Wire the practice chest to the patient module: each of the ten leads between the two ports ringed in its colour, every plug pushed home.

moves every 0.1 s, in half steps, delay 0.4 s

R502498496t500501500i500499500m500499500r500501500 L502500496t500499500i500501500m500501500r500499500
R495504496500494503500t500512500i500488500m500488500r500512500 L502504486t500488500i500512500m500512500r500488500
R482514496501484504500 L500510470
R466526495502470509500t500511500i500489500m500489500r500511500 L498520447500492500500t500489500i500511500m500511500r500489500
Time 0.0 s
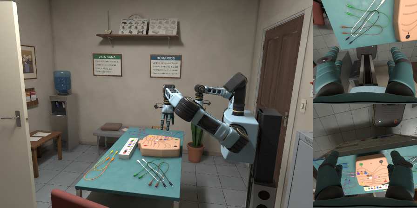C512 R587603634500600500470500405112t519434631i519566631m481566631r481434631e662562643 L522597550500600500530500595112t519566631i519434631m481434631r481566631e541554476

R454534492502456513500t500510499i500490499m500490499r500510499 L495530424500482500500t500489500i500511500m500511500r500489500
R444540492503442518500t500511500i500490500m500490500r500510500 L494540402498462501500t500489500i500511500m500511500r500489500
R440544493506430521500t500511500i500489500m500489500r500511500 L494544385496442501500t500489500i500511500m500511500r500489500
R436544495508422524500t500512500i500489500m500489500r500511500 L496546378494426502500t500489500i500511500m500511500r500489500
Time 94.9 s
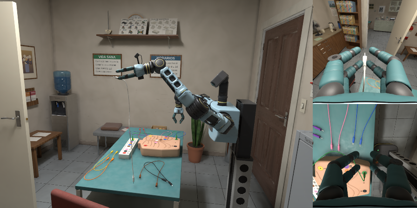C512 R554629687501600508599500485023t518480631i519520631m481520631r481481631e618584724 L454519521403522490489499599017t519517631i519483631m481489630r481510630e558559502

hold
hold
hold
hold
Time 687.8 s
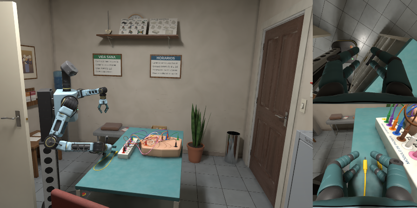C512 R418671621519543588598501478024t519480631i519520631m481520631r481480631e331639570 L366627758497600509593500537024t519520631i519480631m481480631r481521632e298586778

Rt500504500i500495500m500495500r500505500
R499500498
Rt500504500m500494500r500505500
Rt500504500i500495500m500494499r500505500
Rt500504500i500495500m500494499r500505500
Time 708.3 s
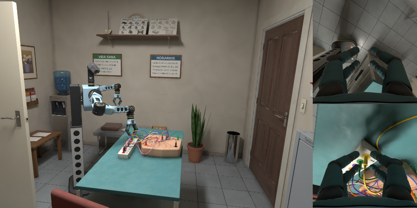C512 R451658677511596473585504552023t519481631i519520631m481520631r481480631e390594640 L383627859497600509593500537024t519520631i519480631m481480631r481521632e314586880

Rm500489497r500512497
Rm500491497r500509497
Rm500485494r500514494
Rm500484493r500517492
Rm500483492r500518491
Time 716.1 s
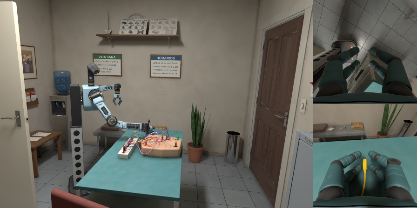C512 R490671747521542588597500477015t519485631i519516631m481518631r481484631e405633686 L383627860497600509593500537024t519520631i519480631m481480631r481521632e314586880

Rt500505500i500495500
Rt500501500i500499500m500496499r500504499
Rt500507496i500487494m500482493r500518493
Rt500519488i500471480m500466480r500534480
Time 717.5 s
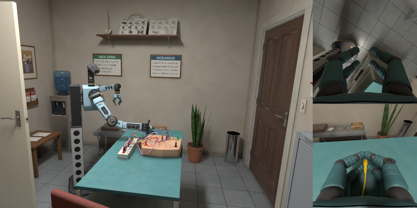C512 R490671747521542588597500477000t518494629i519505629m481512632r481491632e405633686 L383627860497600509593500537024t519520631i519480631m481480631r481521632e314586880

Rt500498500
Rr500513494
Rt500501500
hold
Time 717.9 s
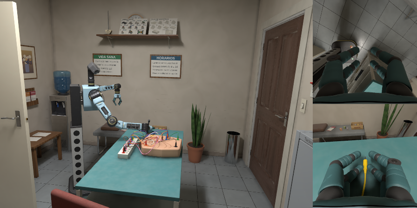C512 R490671747521542588597500477018t518483631i519517631m481512631r481490631e405633686 L383627860497600509593500537024t519520631i519480631m481480631r481521632e314586880

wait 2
R496482498499500498500
R496460495495500496500
R496428488488498487500
R496406478476494475500
R494384465464488462500
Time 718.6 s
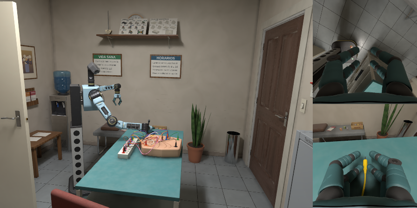C512 R490671747521542588597500477019t518483631i519518631m481512631r481490631e405633686 L383627860497600509593500537024t519520631i519480631m481480631r481521632e314586880

R492372456453482453500
R493372448443478450500
R493380440439474448500
R495396429436472451500
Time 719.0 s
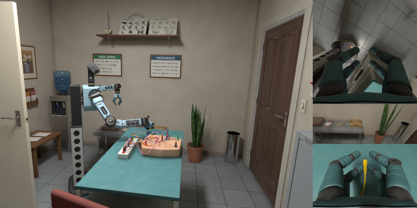C512 R490661745523547585597492478019t518483631i519518631m481512631r481490631e403633680 L383627860497600509593500537024t519520631i519480631m481480631r481521632e314586880

R496414418434468455500
R498436404433464460500
R500454393431462464500
R503474383430460470500
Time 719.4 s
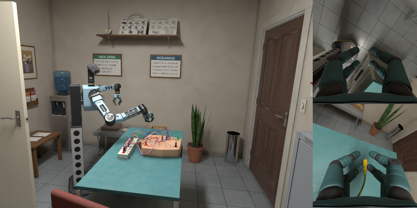C512 R489637735532567567590456502019t518483631i519518631m481512631r481490631e405623668 L383627860497600509593500537024t519520631i519480631m481480631r481521632e314586880

R504488375430458473500
R504500368429456478500
R504506362428456484500
R504514358427456489500
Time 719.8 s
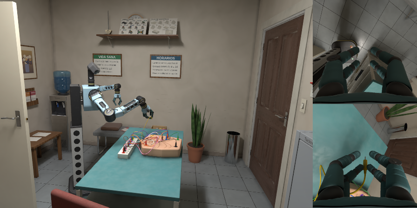C512 R489627717538581544572444541019t518483631i519518631m481512631r481490631e407611658 L383627860497600509593500537024t519520631i519480631m481480631r481521632e314586880

R505524359431458494500
R504550385439462498500
R502574419450470500500
R498584454464480502500
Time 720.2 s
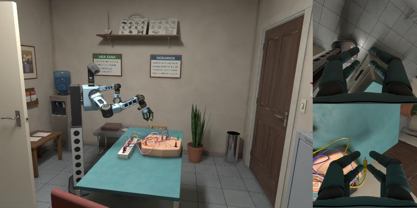C512 R490627694542589517549462579019t518483631i519518631m481512631r481490631e403600649 L383627859497600509593500537024t519520631i519480631m481480631r481521632e314586880

R496580478477488502500
R497564492488494501500
R498544497
R496524498
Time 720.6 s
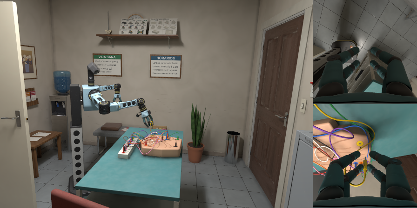C512 R491637674542591494529493596019t518483631i519518631m481512631r481490631e400592645 L383626859497600509593500537024t519520631i519480631m481480631r481521632e314586880

R497510500500500500500
hold
hold
hold
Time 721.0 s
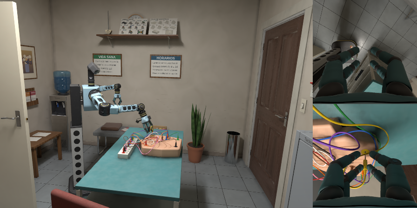C512 R491647673542590489525500597019t518483631i519518631m481512631r481490631e399595645 L383627859497600509593500537024t519520631i519480631m481480631r481521632e314586880

R497500500
R496506501498500501500
R497510502
R497512502498500501500
R498510501498500501500
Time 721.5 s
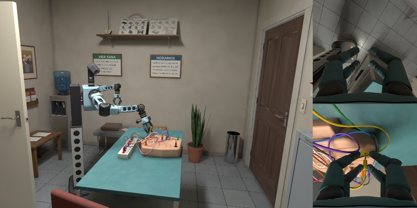C512 R491648673541590489525500597019t518483631i519518631m481512631r481490631e399596646 L383627859497600509593500537024t519520631i519480631m481480631r481521632e314586880

R499508498
R499506498
R497506500
hold
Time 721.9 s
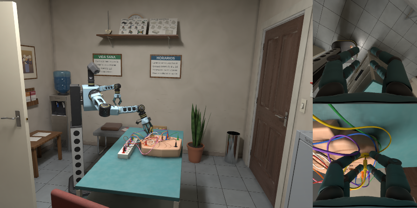C512 R491650673541591488525501597019t518483631i519518631m481512631r481490631e400597646 L383627859497600509593500537024t519520631i519480631m481480631r481521632e314586880

R497504500
R497502500
hold
hold
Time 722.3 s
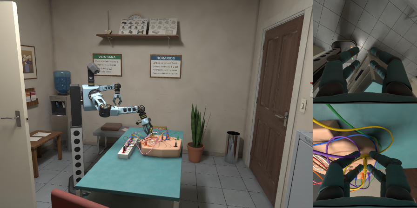C512 R491652673540591488525502597019t518483631i519518631m481512631r481490631e400598647 L383627859497600509593500537024t519520631i519480631m481480631r481521632e314586880

hold
R499504498
R499506498
R499508498
